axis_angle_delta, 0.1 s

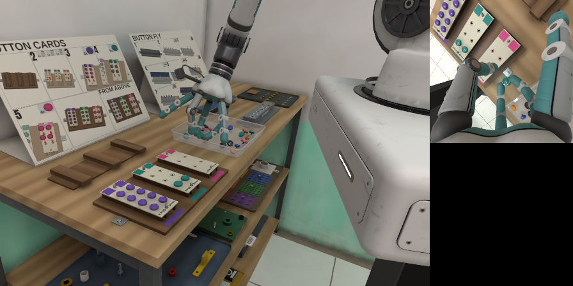R 385 -334 83, 24 40 -89, -45 -76 -47, 33, tips 0 -24 146, 104 -34 137, 16 20 146, -16 20 146, -103 -34 137. Base. Camera 264 410 393, 9 -91 -41, -99 -13 8

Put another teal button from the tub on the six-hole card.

position: 0.8 3.9 0.1; rotation: 0.18 -0.10 0.98 8.9; gripper: 3.1; thumb: 0.0 0.0 0.0; index: 0.0 0.0 -0.1; middle: -0.2 -0.1 -0.1; ring: 0.3 -0.1 -0.1; little: 0.0 0.0 0.0
